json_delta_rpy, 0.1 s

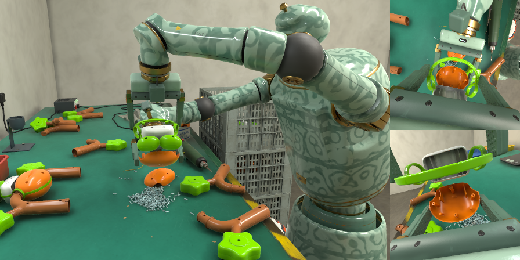R 675 157 98, 1 96 -27, 100 -1 -1, 99. L 679 142 188, -1 -31 -95, -100 1 0, 103. Camera 749 874 363, -22 -94 -26, -97 22 0

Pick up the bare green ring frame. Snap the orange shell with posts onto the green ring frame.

{"right": {"grip": 0.88}, "left": {"position": {"x": -1.3, "y": -0.1, "z": -5.6}, "rotation": {"roll": 0.2, "pitch": -0.3, "yaw": 0.0}, "grip": 0.85}}
